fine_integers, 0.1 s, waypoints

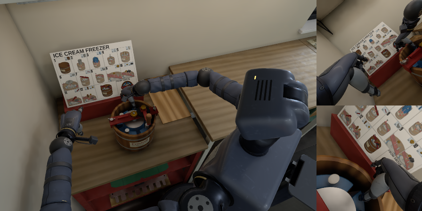R 667 -94 152, 1 2 -100, 100 -9 1, 66, tips 15 -8 123, 15 104 124, 6 44 74, -10 40 66, -21 39 60. L 650 197 297, 36 -35 -87, -62 60 -50, 69, tips 15 10 123, 15 -104 124, 6 -44 74, -9 -40 66, -21 -39 60. Base. Camera 101 396 1063, 36 -51 -78, -76 -64 6
66730,-9374,15200,-23108,-21191,-347,6632,1474,-758,12308,1515,10392,12418,628,4357,7425,-988,4047,6596,-2115,3887,5986,65041,19689,29698,-11120,26325,-7013,6884,1510,991,12308,1536,-10403,12426,600,-4384,7428,-950,-4018,6649,-2103,-3879,5997,0,0,0

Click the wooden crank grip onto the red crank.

66730,-9374,15400,-23138,-21297,-318,6556,1460,-607,12355,1489,10293,12457,630,4356,7415,-992,4053,6533,-2090,3877,5986,65018,19658,29722,-11121,26326,-7010,6832,1515,1002,12305,1513,-10349,12499,628,-4338,7483,-951,-4019,6640,-2078,-3875,5994,1,-1,2
